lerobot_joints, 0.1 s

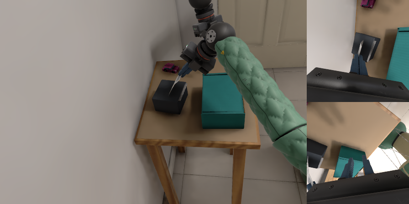R joints 106 61 -99 113 117 -79 -58, 683 -256 151, -12 35 -93, -95 -32 0, 26. L joints 80 20 -69 102 52 -80 137, 842 -133 171, 58 -33 -74, -65 37 -67, 0. Torso joints 459. Camera 934 581 755, 4 -72 -69, -97 14 -20
{"right_j1.pos": 105.7, "right_j2.pos": 60.5, "right_j3.pos": -98.9, "right_j4.pos": 112.8, "right_j5.pos": 116.8, "right_j6.pos": -79.5, "right_j7.pos": -58.2, "right_grip.pos": 24, "left_j1.pos": 79.5, "left_j2.pos": 20.2, "left_j3.pos": -69.2, "left_j4.pos": 102.1, "left_j5.pos": 51.8, "left_j6.pos": -79.8, "left_j7.pos": 136.9, "left_grip.pos": 0, "t1.pos": 459.1}

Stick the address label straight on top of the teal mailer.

{"right_j1.pos": 105.7, "right_j2.pos": 60.5, "right_j3.pos": -98.9, "right_j4.pos": 112.7, "right_j5.pos": 116.8, "right_j6.pos": -79.5, "right_j7.pos": -58.2, "right_grip.pos": 24, "left_j1.pos": 80.2, "left_j2.pos": 20.6, "left_j3.pos": -68.2, "left_j4.pos": 104.3, "left_j5.pos": 52.1, "left_j6.pos": -82.7, "left_j7.pos": 139.1, "left_grip.pos": 0, "t1.pos": 459.0}
